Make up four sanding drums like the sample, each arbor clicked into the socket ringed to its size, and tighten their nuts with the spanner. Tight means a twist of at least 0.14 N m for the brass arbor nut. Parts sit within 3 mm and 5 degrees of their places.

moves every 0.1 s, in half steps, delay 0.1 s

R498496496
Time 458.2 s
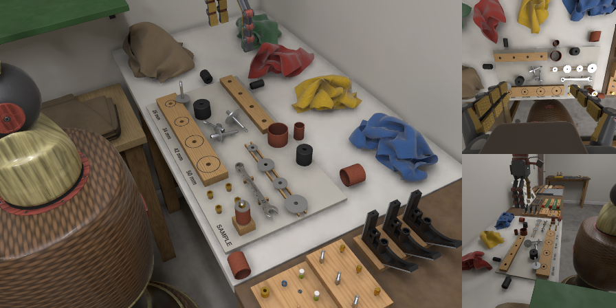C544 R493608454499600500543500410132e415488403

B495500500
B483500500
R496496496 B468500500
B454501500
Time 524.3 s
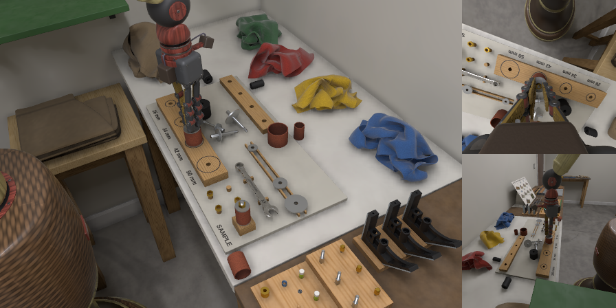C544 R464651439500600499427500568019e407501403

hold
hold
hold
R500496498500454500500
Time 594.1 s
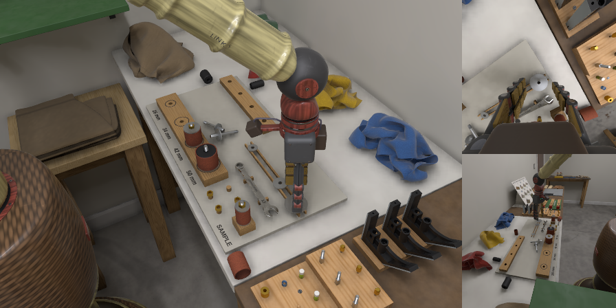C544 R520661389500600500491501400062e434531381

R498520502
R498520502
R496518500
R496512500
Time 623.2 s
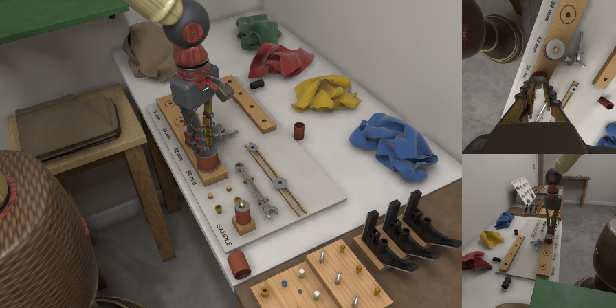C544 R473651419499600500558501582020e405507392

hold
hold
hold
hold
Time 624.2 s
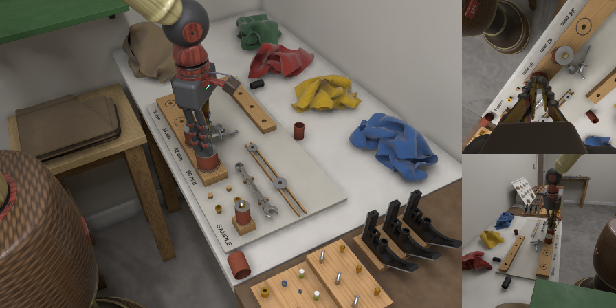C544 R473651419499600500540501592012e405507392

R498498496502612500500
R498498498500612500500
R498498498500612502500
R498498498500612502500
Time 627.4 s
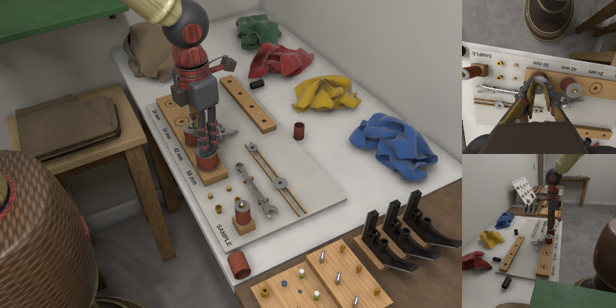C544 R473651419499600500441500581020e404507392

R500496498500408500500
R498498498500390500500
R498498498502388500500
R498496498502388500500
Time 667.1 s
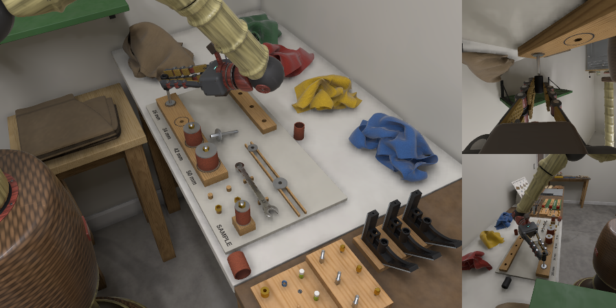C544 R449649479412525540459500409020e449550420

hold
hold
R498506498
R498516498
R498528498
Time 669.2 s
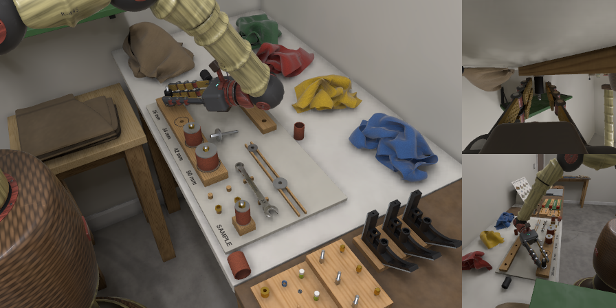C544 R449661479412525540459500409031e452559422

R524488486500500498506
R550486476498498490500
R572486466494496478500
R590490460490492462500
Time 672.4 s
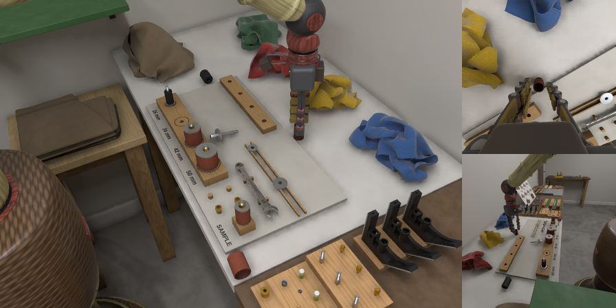C544 R529666447499600500491500400037e447538411

hold
R498500498
hold
R498498498500500498484
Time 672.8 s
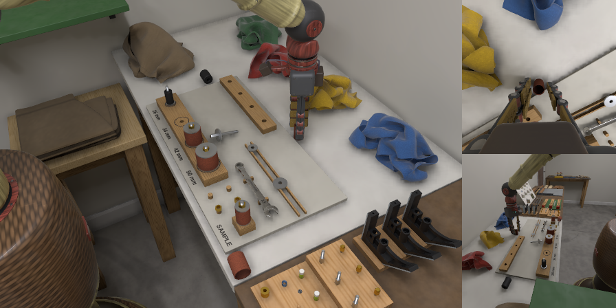C544 R529668447500600500491500400037e448540412

hold
R498496498
hold
hold
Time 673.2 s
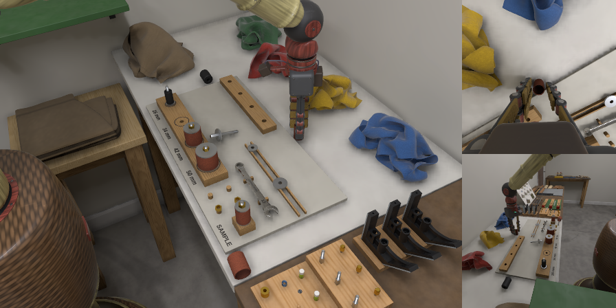C544 R529668447501600500491500400030e447539412

hold
hold
hold
R498496498500500500496
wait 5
R498484498
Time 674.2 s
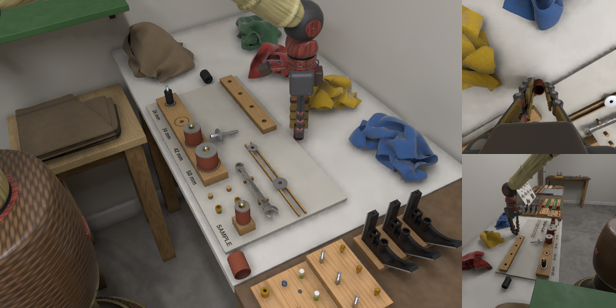C544 R529668447501600500491500400024e448539412

R494468500500498500500
R474450508500494500500
R448444518500492500500
R420450528500488500500
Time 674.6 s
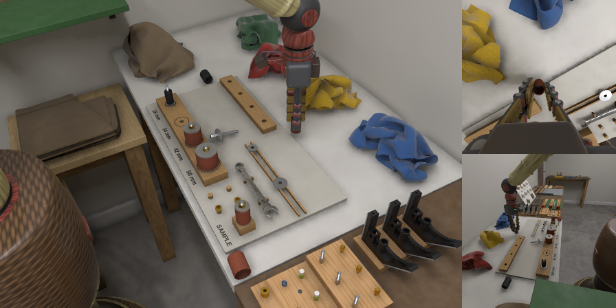C544 R526661448501600500494500400024e445535412

R402464535500484502500
R396474539500482502500
R398474539500482502500
R398476539500482502500
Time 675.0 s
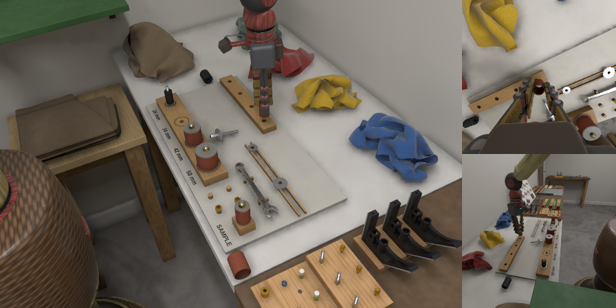C544 R505654456501600500505500400024e432523413

R396474537500482502500
R394476537500482502500
R396474537500482502500
R396474537500482502500
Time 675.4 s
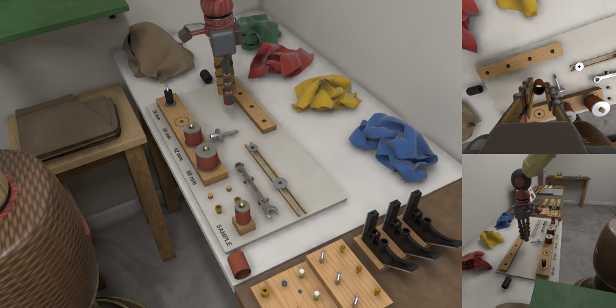C544 R481649466501600500520500402024e415512416

R396474539500482502500
R396474539500482502500
R398474539502482502500
R404476535502484502500
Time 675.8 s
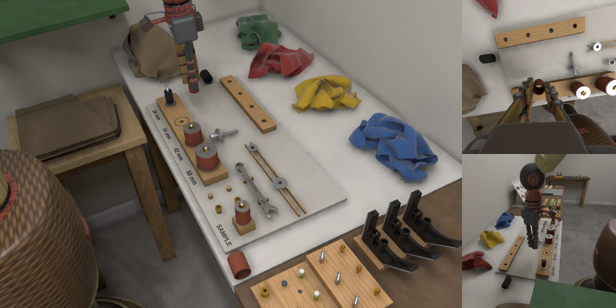C544 R461644474502600500531499405024e405507416

R414480532500486502500
R442494522500490504500
R470506510500494504500
R490508502
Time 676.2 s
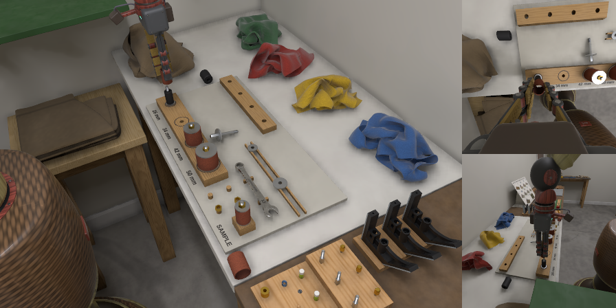C544 R446642480501600500540500408024e396504416

hold
hold
hold
hold
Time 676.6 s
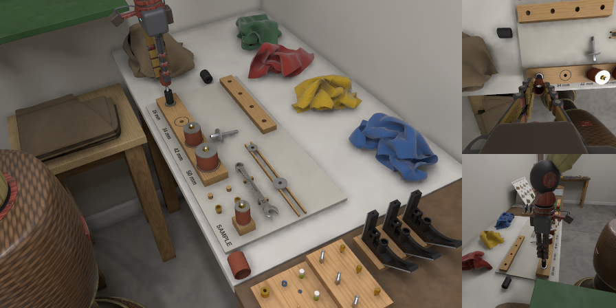C544 R445643480500600500540500408024e396504417

hold
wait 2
R498506496502500498500
R498516496
R496522496500500498500
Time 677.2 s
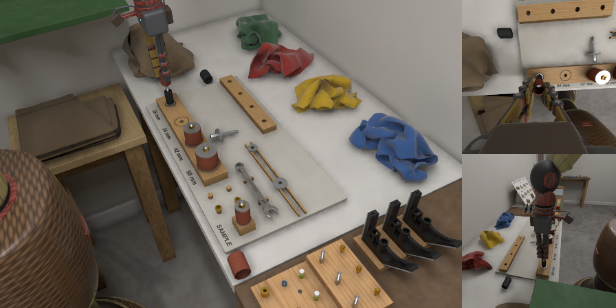C544 R445644480500600500540500408024e396505418

R498522496500500498500
R498518496
R500512496
hold
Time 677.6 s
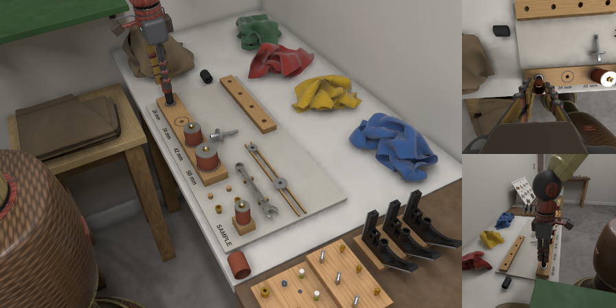C544 R445649480501600500540500408024e397506419

hold
hold
R498496498
hold
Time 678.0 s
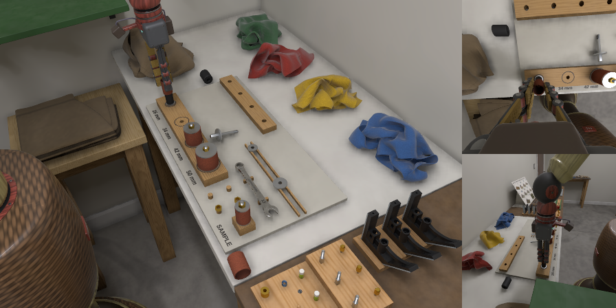C544 R445650480501600500540500408024e397507420

hold
hold
hold
hold
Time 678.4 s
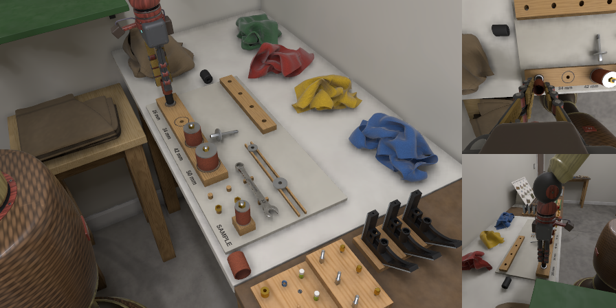C544 R445650480501600500540500408024e397507419

R498504496
R498512496
R498518496
R500522498
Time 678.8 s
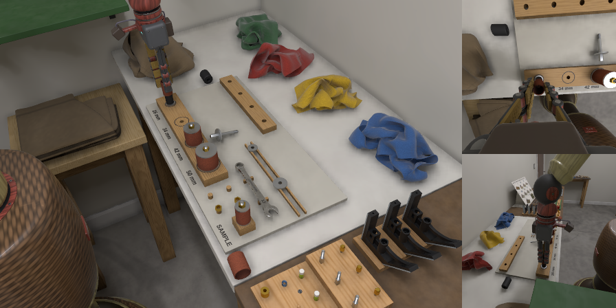C544 R445651480502600500540500408024e398507420

R500524498
R498522498
R498516498
R498510496
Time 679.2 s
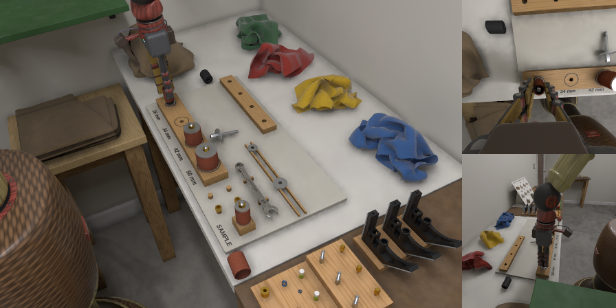C544 R445657480501600500540500408024e399510422

R498504496
R498500496500500500511
hold
hold
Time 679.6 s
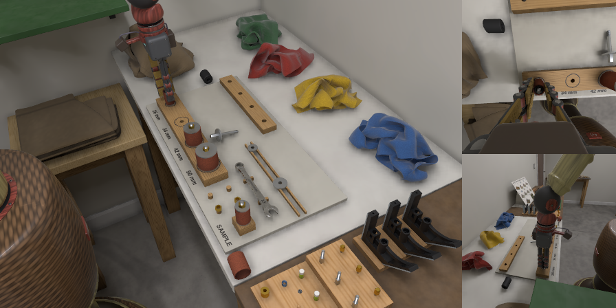C544 R445658480501600500540500408024e400511423

hold
hold
hold
hold
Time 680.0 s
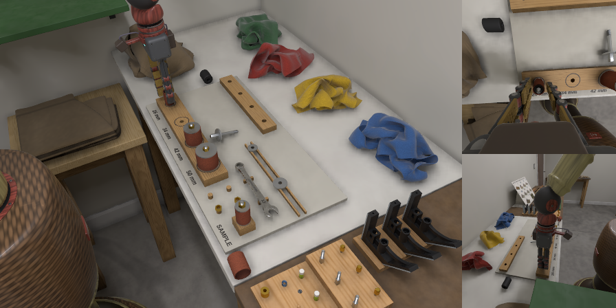C544 R445659479501600500540500408035e400511423

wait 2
R500484498
R500470498
R498444498
R502428492500504500500
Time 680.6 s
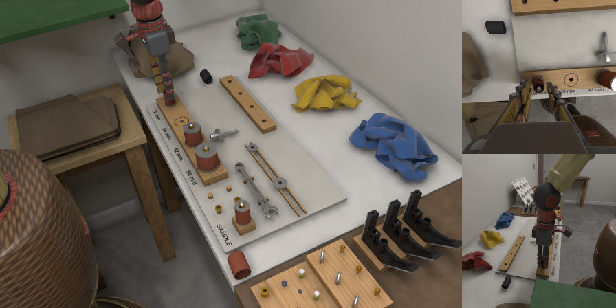C544 R445653480501600500540500408035e398508421

R524440476500520500500
R548468454500540500500
R570496440502554502500
R578508434502562502500
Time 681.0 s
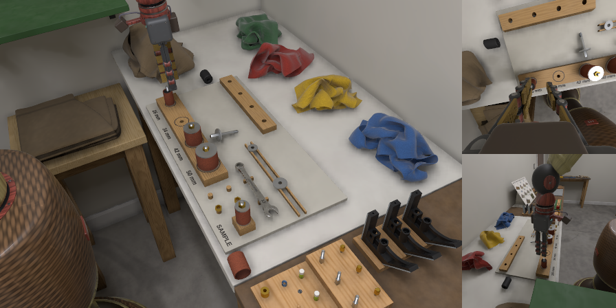C544 R454645472501600501516501401035e400505414

R578516430500566500500
R576516430500566500500
R576516430500564500500
R578516430500564500500
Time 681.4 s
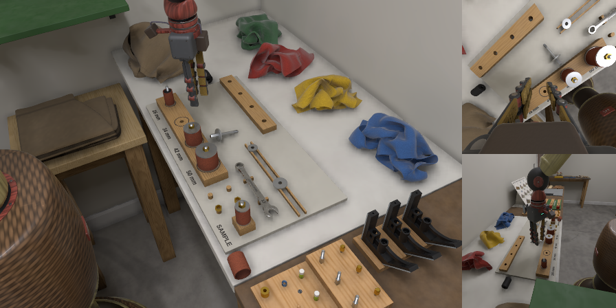C544 R471649458500600501468501405035e409508410

R576518428498564500500
R578516428500564498500
R578516430500564498500
R576516432500564498500
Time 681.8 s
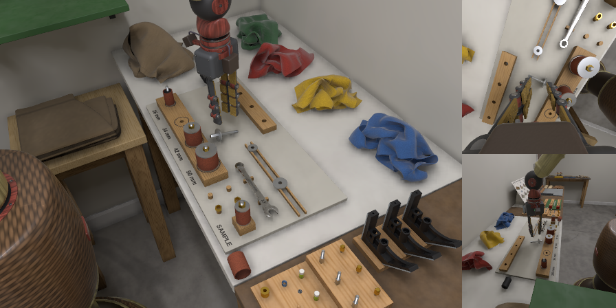C544 R486653445500600501433501426035e417511407

R566522438500556500500
R554526450500546500500
R532526472498526498500
R510524490498510498500
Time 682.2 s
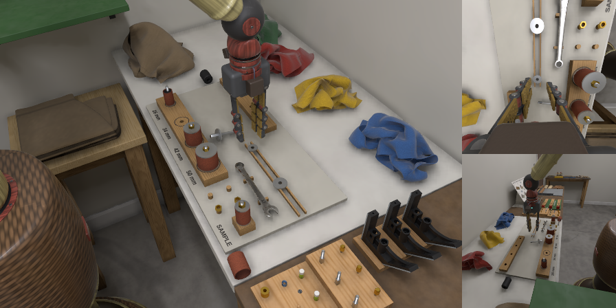C544 R499658433499600501410500456035e427516403

hold
R496502500
hold
hold
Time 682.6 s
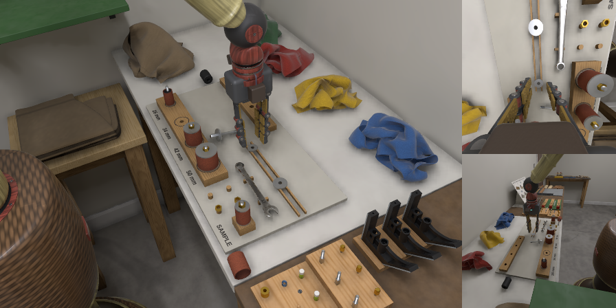C544 R499661433500600500409500458035e429518403

hold
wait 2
R500498500
hold
hold
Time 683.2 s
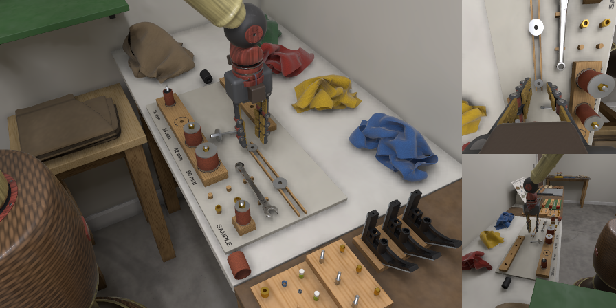C544 R500662433500600500409500458035e429519403

hold
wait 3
R498504498
R498512498
R498518500
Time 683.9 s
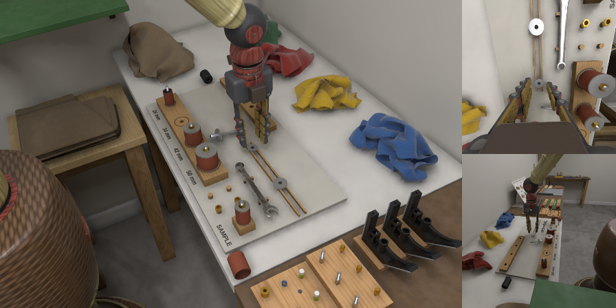C544 R500662433500600500409500458035e429519403

R498520500
R498518498
R498512498
R498504498
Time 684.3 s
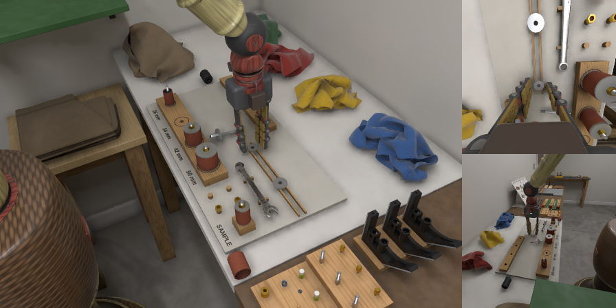C544 R499667434500600500409500458035e431521404

hold
hold
R498496498500500498482
hold
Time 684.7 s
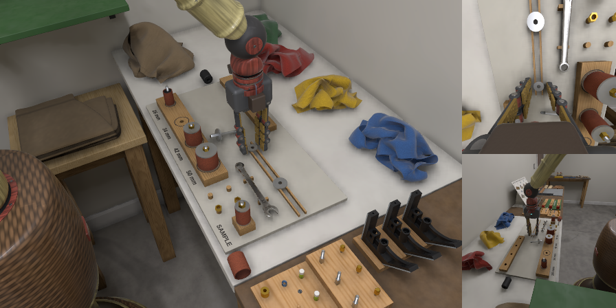C544 R499668434500600500409500458035e432522405

hold
hold
hold
hold
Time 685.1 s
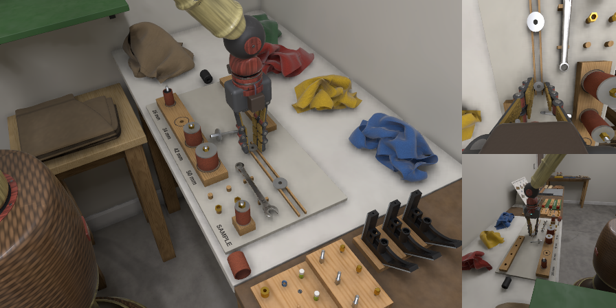C544 R499668434501600500409501458023e431522405

hold
hold
R500498498502500500494
hold
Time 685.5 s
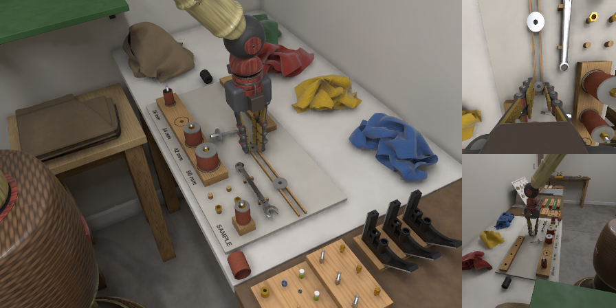C544 R499668434501600500409501458022e431522405

hold
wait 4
R498486498
R494472500500498500500
R480456512500492500500
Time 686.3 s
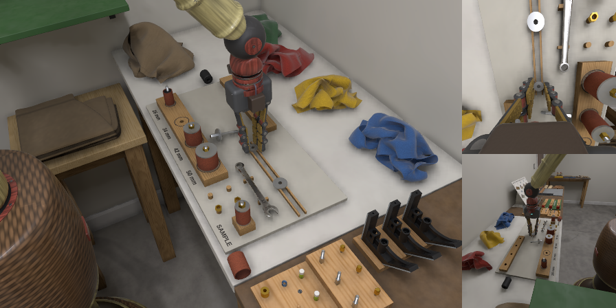C544 R499666434501600501409501458022e430520404

R462452528500484500500
R442458548500474500500
R426468560498466502500
R422474566498464502500
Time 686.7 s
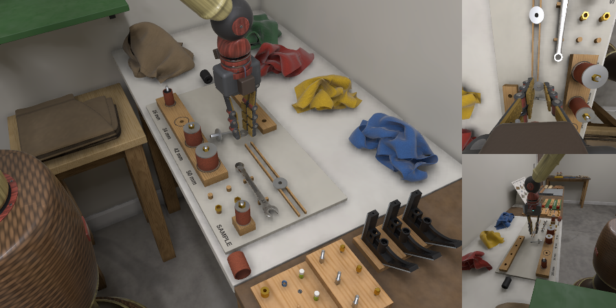C544 R490658441501600500416501445022e421514407

R422474566500464502500
R420476564502464502500
R420474564502464502500
R420474564500464502500
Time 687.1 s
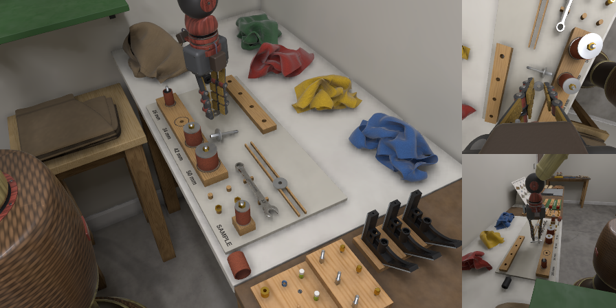C544 R473653456501600500434500425022e410509411

R420474564500464502500
R420474564502464502500
R422474564502464502500
R428474560502466500500
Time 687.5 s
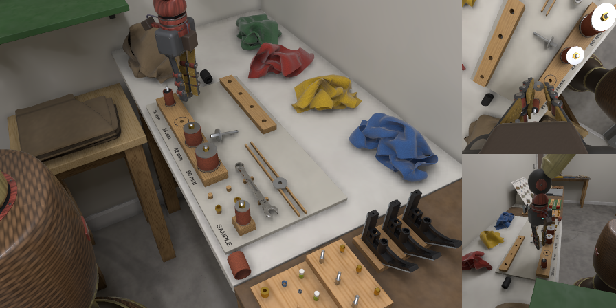C544 R458649468501600500453500412022e403506414

R436480550500472500500
R458494532500480502500
R478506516
R494508506502496502500
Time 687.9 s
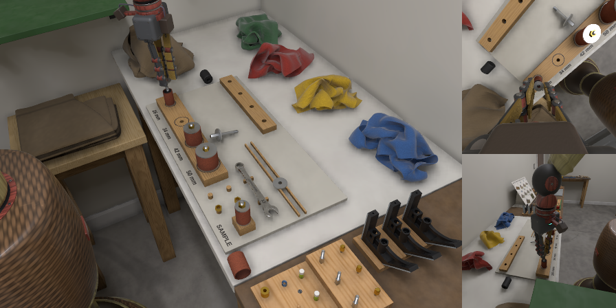C544 R445645479501600499472500404022e396505418

R498500500
hold
hold
hold
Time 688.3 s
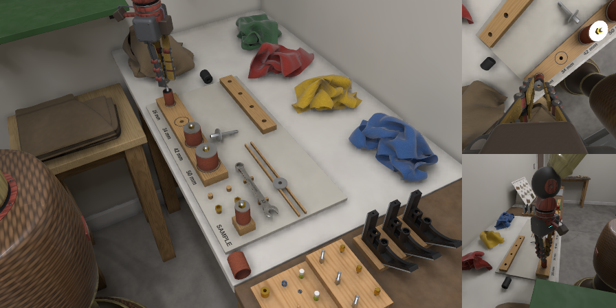C544 R445646480500600500474500403022e396505418

hold
hold
hold
hold
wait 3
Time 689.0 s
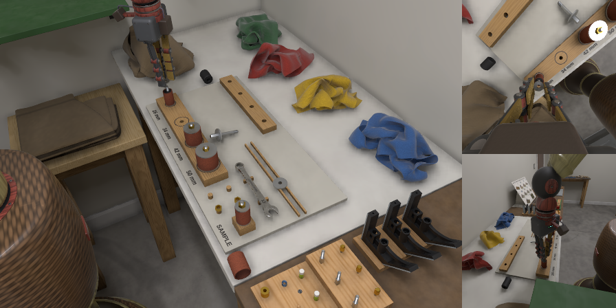C544 R444647480500600500474500403022e396505418

R500496496
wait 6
R500506496
R502516496498500502500
R502518496
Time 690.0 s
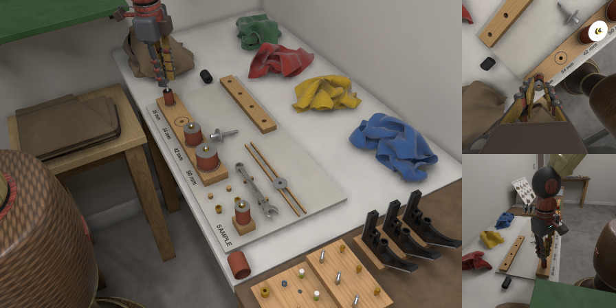C544 R445648480500600500474500403022e397507419

R500512498
R498504496
hold
hold
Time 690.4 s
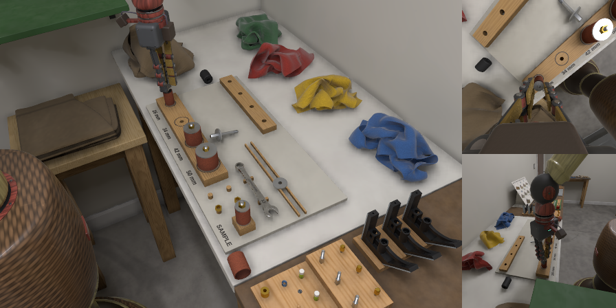C544 R445651480499600499474499403022e398507420

R500500498
R500506498
R500508498
R498506498
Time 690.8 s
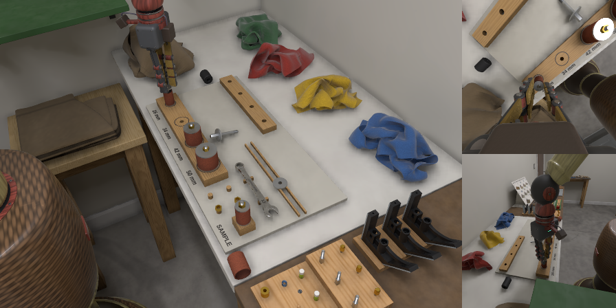C544 R445651480499600499474499403022e399508421

R498502498
R498498496502500500511
hold
R500496496500500500500
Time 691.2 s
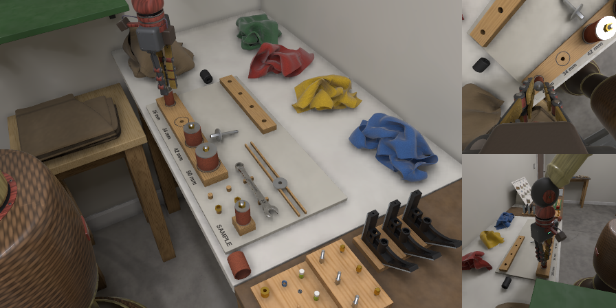C544 R445653480499600500474500403022e399508421

hold
hold
hold
hold
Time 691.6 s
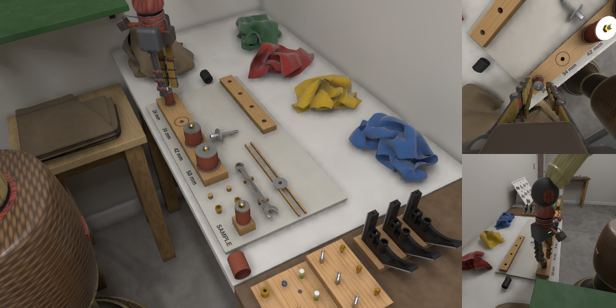C544 R445653479499600499474499403033e399508421

hold
R498484498
R502470494
R514458470500492500500
R526458442500486500500
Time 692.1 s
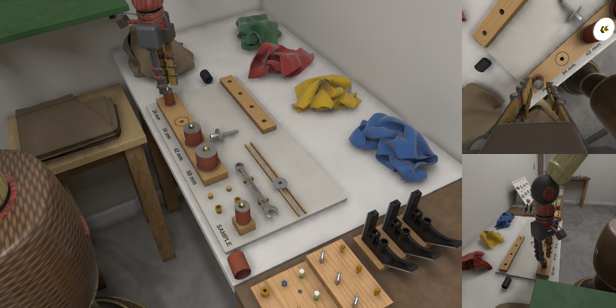C544 R445650479499600499474499403033e398507420

R538466418500480500500
R547478404500476500490
R551488398500474500500
R551492398498474498500
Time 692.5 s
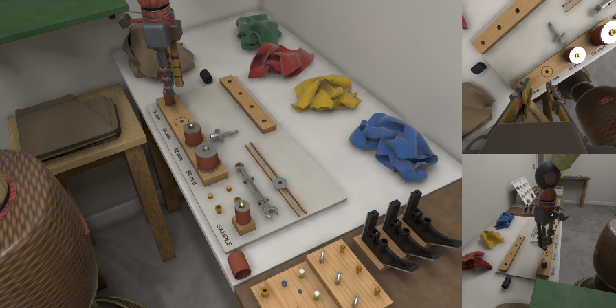C544 R454643461499600501490500400033e398502407

R549494398498474498500
R549494398498472498500
R551496396498472498500
R553496398498474498500
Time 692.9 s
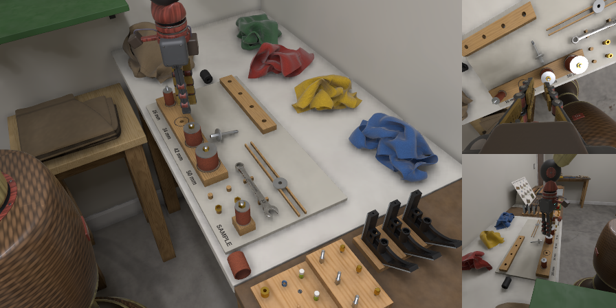C544 R463643443499600501507501400023e400501400

R551498398498474498500
R551502398498474498500
R551506398498474498500
R551514400496474498500
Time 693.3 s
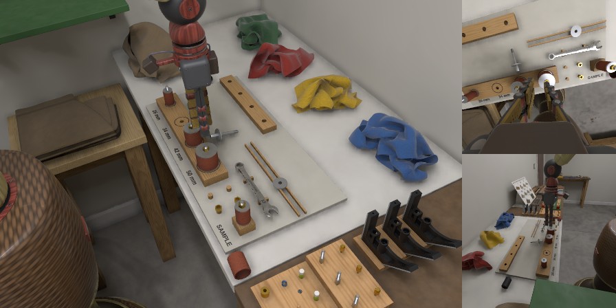C544 R476643419499600501529501404023e406501390

R547534408496476498500
R542556416498478498500
R536564426498480500500
R532558436498484498500
